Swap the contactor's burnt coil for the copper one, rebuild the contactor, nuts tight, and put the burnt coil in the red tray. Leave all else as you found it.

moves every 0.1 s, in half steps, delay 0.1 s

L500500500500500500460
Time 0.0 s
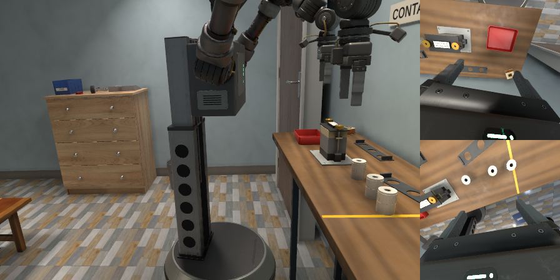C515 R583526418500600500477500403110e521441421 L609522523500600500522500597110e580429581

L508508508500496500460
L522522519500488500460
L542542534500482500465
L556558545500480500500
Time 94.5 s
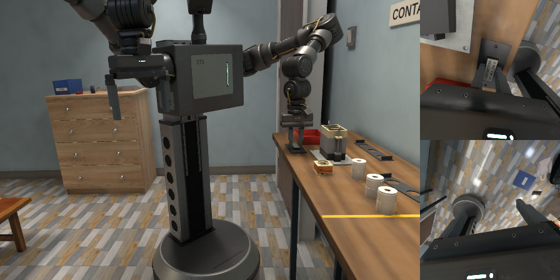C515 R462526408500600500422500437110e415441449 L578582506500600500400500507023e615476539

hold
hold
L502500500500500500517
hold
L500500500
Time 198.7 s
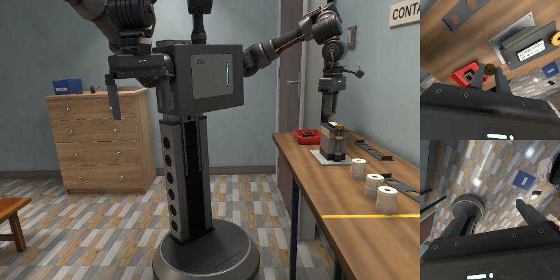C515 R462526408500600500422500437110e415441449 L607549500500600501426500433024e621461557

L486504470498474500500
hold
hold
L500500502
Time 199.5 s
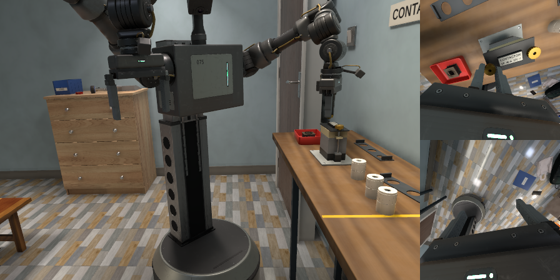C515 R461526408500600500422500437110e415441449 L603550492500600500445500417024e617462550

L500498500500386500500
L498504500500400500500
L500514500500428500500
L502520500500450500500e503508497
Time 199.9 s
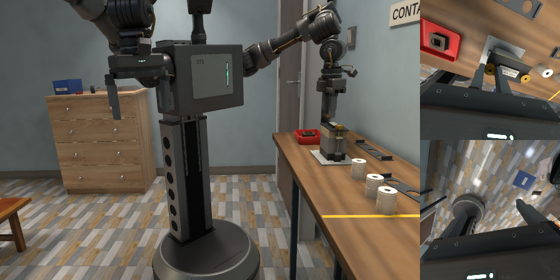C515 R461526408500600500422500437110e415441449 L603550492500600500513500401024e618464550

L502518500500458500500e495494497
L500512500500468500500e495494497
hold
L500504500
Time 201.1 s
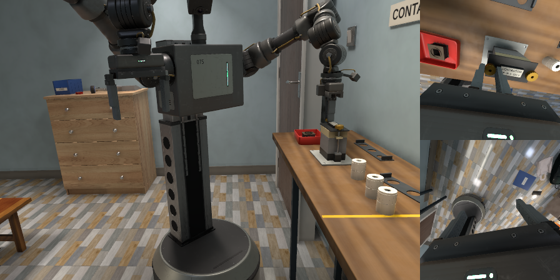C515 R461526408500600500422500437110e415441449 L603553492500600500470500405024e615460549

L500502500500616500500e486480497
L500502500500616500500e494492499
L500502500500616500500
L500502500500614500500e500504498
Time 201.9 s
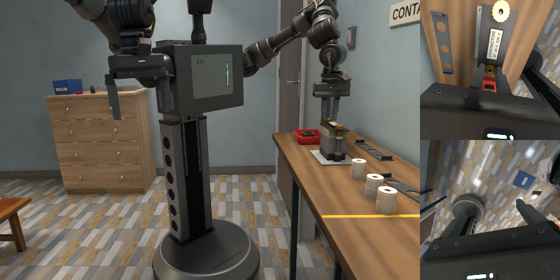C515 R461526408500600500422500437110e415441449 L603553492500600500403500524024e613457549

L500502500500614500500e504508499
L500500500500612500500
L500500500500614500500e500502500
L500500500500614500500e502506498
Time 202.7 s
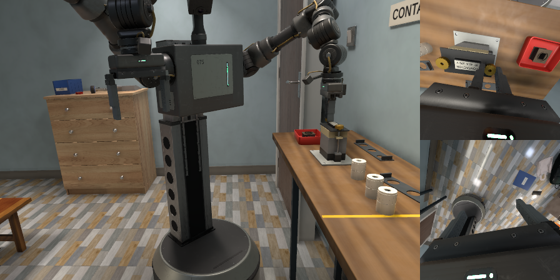C515 R461526408500600500422500437110e415441449 L603553492500600500531500595024e613457549

L500500500500506500500
hold
hold
L500500500500498500510
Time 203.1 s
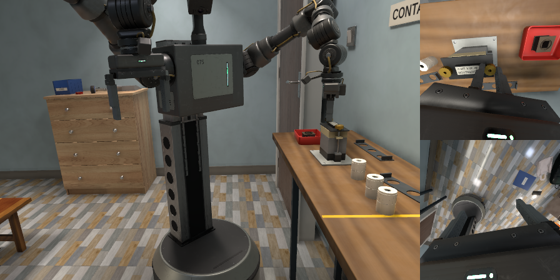C515 R461526408500600500422500437110e415441449 L603553492500600500537500593024e613457549

L500500500500498500509
L500500500500500500500
hold
L500500500500476500500
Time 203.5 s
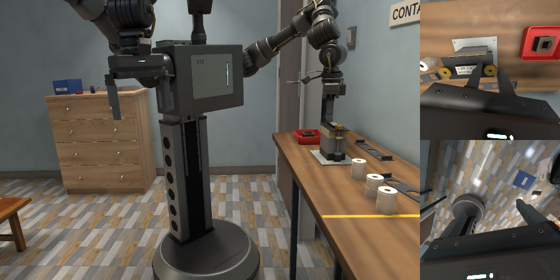C515 R461526408500600500422500437110e415441449 L603553492500600500536500593033e613457549

L500500500500432500500
L502500500500398500500
L500500500500386500500
L500500500500384500500
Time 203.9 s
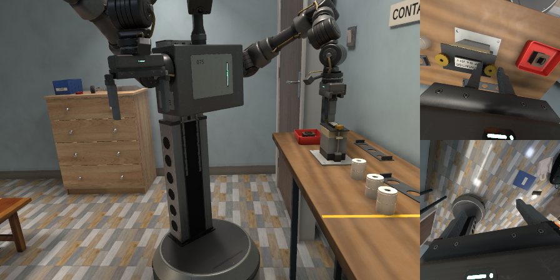C515 R461526408500600500422500437110e415441449 L603553492500600500487500599033e615460549

L500500500500386500500
L500500500500384500500e510514502
L500500500500384500500
L500500500500384500500
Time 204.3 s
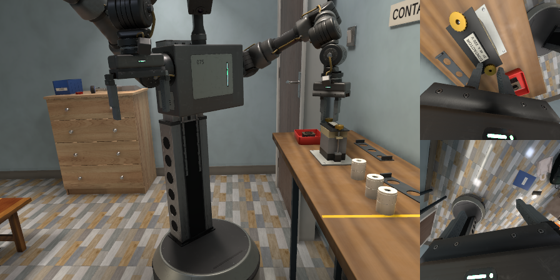C515 R461526408500600500422500437110e415441449 L603553492500600500419500559033e617464549

L500500502500384500500
L500500502500384500500e500500500
L500500500500384500500
L500500500500386500500e497496497
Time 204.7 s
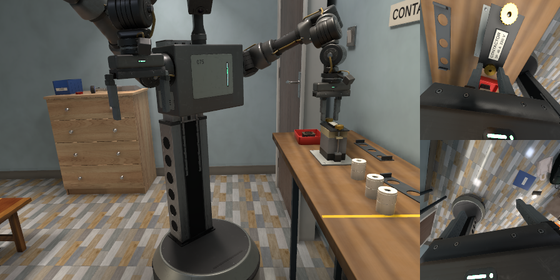C515 R462526408500600500422500437110e415441449 L603553492500600500400500491033e618466549

L500500500500384500500e496494499
L500500500500384500500
L500498500500384500500e498498500
L500500500500384500500e498498500
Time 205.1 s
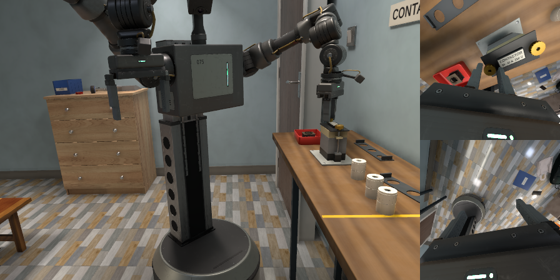C515 R461526408500600500422500437110e415441449 L603553492500600500437500422033e618465549

L500500502500384500500
L500500502500384500500e500500498
L500498500502384500500
L500498500502384500500e498500498
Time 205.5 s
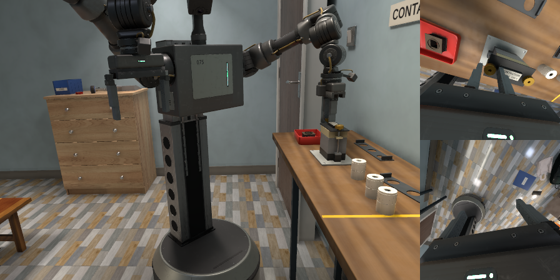C515 R462526408500600500422500437110e415441449 L603553492500600500524500403033e618465549

L500500500500384500500e498496502
L500500500500384500500
L500500500500384500500e500500500
L500500500500384500500e498496500
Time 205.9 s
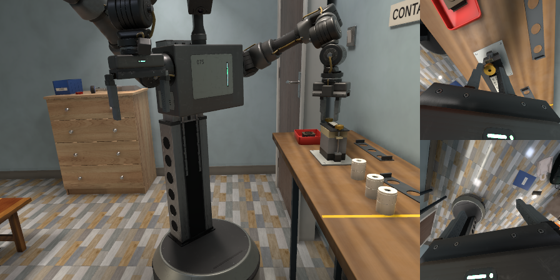C515 R461526408500600500422500437110e415441449 L603553492500600500582500443033e618465549

L500500502500384500500
L500500500500384500500e506510501
L502500500500386500500e500500500
L500500500500410500500e496492499
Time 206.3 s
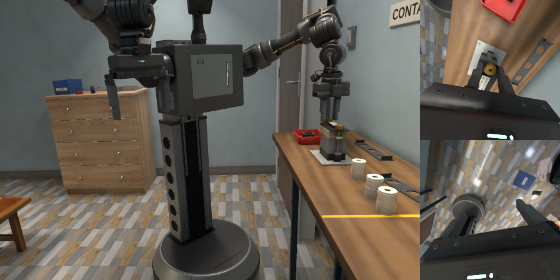C515 R461526408500600500422500437110e415441449 L603553492500600500598500520033e619466549

L498500502500452500500
hold
L500500500500498500500
L502500500500500500467
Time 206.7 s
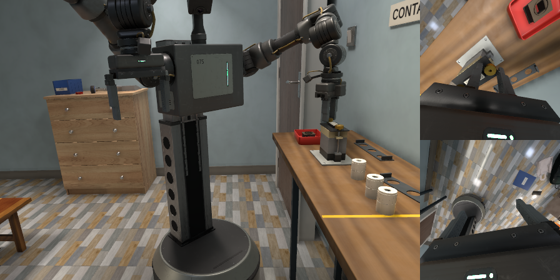C515 R461526408500600500422500437110e415441449 L603553492500600500582500558033e618465549

hold
hold
hold
L500500500500524500500
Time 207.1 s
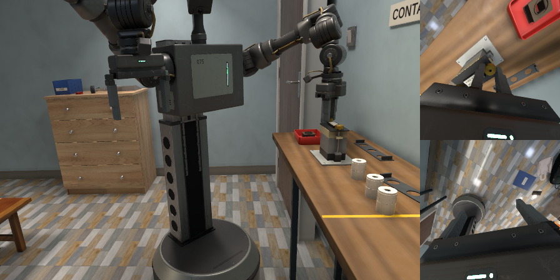C515 R461526408500600500422500437110e415441449 L603553492500600500582500558023e618465549

L500500500500568500500
L500500500500602500500e490482500
L500500500500616500500
L500500500500618500500
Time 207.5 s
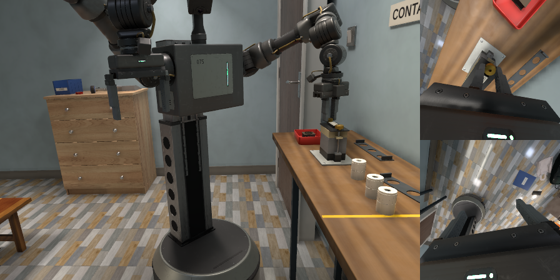C515 R461526408500600500422500437110e415441449 L603553492500600500598500522023e617464549

L500500500500618500500e486478499
L500500500500618500500
L500500500500616500500
L502500500500618500500
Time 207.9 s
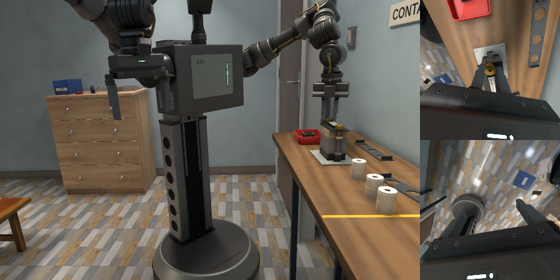C515 R461526408500600500422500437110e415441449 L603553492500600500576500435023e614459549

L502500500500618500500e496494499
L502500500500618500500
L502500500500618500500e502502500
L502500500500616500500
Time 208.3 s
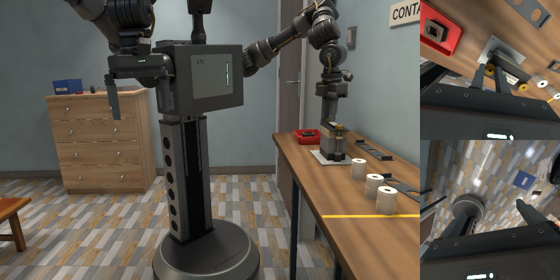C515 R461526408500600500422500437110e415441449 L603553492499600500513500401023e614458549

L502500500500616500500e500500500
L502500498498616500500e500500500
L500500498498618500500e502502500
L500500498498618500500e502502500
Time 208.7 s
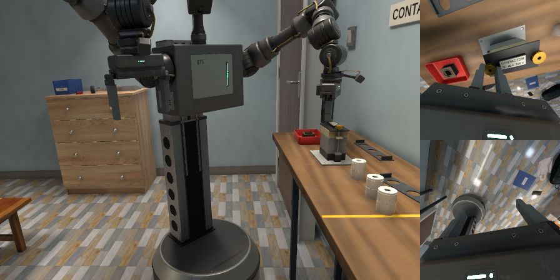C515 R461526408500600500422500437110e415441449 L603553492499600500429500429023e614458549

L500500498498618500500
L500500498500618500500e502502500
L500500498500618500500
L500500498500618500500e504504501
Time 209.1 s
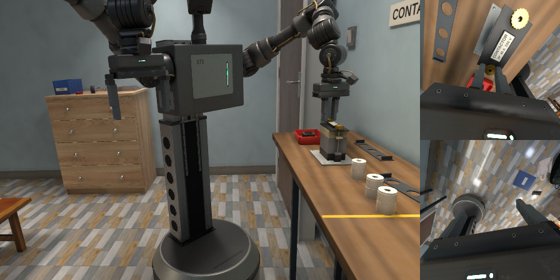C515 R461526408500600500422500437110e415441449 L603553492500600501400500504023e613458549

L500500500498618500500
L500500500500618502500e502500502
L500500500500618500500e500502500
L500500500500618500500
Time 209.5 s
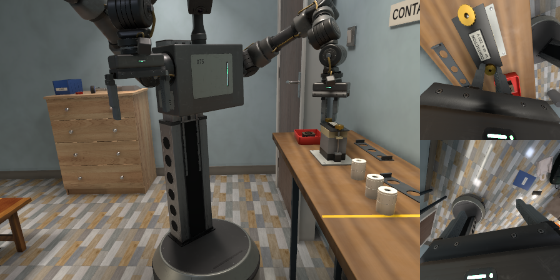C515 R461526408500600500422500437110e415441449 L603553492500600500428500569022e614458549

L500500500500616500500e500500500
L500500500500616500500
L500500500500616500500
L500500500500594500500
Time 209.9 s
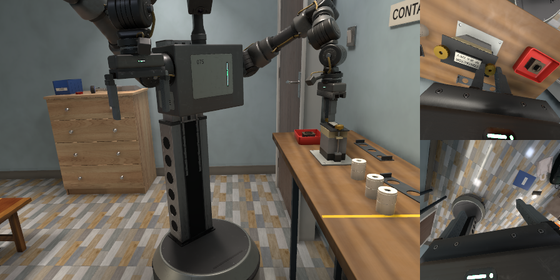C515 R461526408500600500422500437110e415441449 L603553492500600500501500600022e613458549

L500500500500550500500
hold
hold
hold
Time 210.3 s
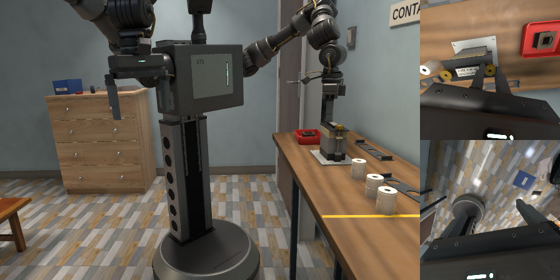C515 R461526408500600500422500437110e415441449 L603553492500600500543500590022e612456548

L500500500500500500510
hold
hold
hold
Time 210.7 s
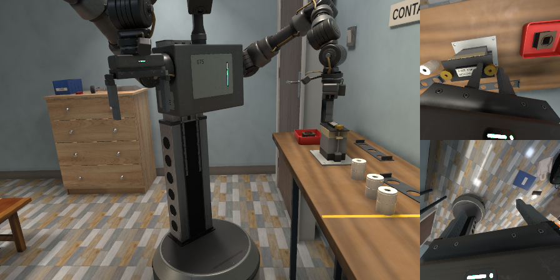C515 R461526408500600500422500437110e415441449 L603554492500600500543500590032e612456548

L500500500500474500500
L500500500500430500500
L500500500500398500500
L502500500500386500500
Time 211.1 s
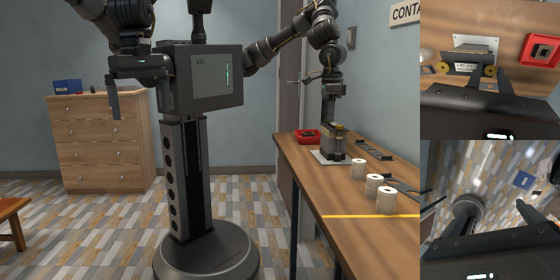C515 R461526408500600500422500437110e415441449 L603553492500600500513500599032e613457549

L500500500500384500500
L500500500500382500500
L500498500500382500500
L500500500500382500500
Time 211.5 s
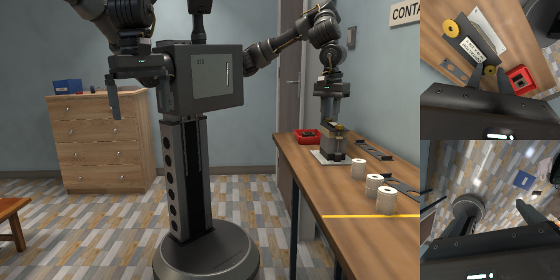C515 R461526408500600500422500437110e415441449 L603553492500600500437500577032e616462549

L500500500500384500500
L500500502500384500500e508514502
L500500502500382500500e500500500
L500500502500382500500e498496500
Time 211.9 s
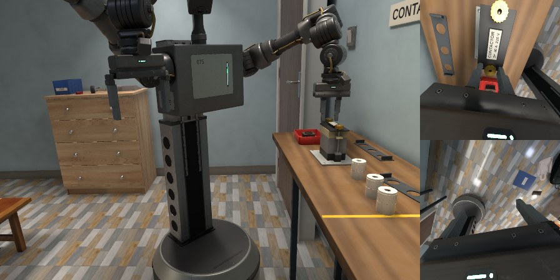C515 R462526408500600500422500437110e415441449 L603553492500600500400500496032e618466549

L500498500500382500500
L500498500500384500500e498496500
L500500500500384500500
L500500500500384500500e497498497
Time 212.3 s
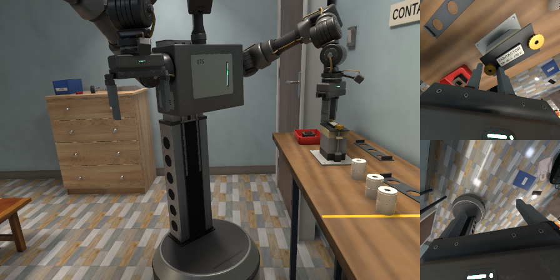C515 R462526408500600500422500437110e415441449 L603553492500600500428500431032e618466549

L500500500500384500500e496496499
L500500500502384500500
L500500500500382500500e498498498
L500500500500382500500e498496500
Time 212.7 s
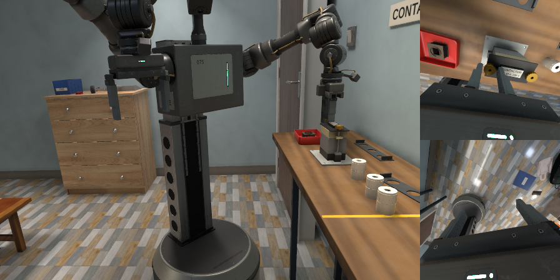C515 R461526408500600500422500437110e415441449 L603553492500600500501500400032e618465549

L500498502500382500500
L500500502500384500500e498498500
L500500500500382500500
L500500500500384500500e500504498
